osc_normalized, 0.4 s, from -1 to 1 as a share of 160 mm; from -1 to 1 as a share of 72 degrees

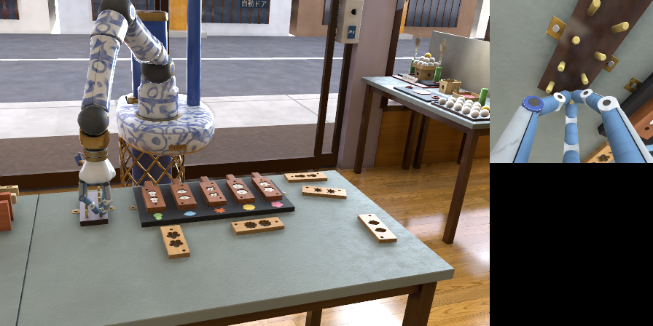R 493 -223 39, -1 0 -100, 0 100 0, 2, tips 0 -9 146, 8 4 146, -9 5 146. Base. Camera 1715 -233 664, -88 30 -37, 30 95 5

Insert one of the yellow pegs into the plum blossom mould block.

[-0.002, 0.066, 0.219, 0.000, 0.000, 0.000, 0.98, 0.000, 0.000, 0.000, 0.000, 0.000, 0.000, 0.000, 0.000, 0.000, 0.000, 0.000, 0.000]
